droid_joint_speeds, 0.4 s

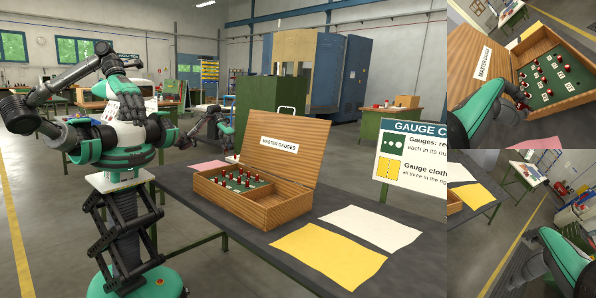R joints 144 52 -88 96 -84 98 -135, 470 -210 441, 0 0 -100, 100 0 0, 96, tips 15 -12 123, 21 106 124, 4 106 125, -13 107 122, -28 104 102. L joints 141 132 -91 135 89 -95 4, 275 457 205, 0 0 -100, -100 -2 0, 8, tips 15 -33 123, 24 -53 124, 6 -59 125, -10 -43 56, -22 -42 51. Torso joints 224. Base. Camera 1242 -667 573, -64 73 -25, 75 66 3

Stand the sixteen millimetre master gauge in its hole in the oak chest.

[0.00, 0.00, 0.00, 0.00, 0.00, 0.00, 0.00, 0.00, 0.000, 0.000, 0.000, 0.000, 0.000, 0.000, 0.000, 0.000, 0.000, 0.000, 0.000, 0.000, 0.000, 0.000, 0.000, -0.05, -0.57, -0.45, -0.05, -0.05, 0.43, 0.20, 1.00, 0.000, 0.000, 0.000, 0.000, 0.000, 0.000, 0.000, 0.000, 0.000, 0.000, 0.000, 0.000, 0.000, 0.000, 0.000, 0.000, 0.000, 0.000, 0.000]
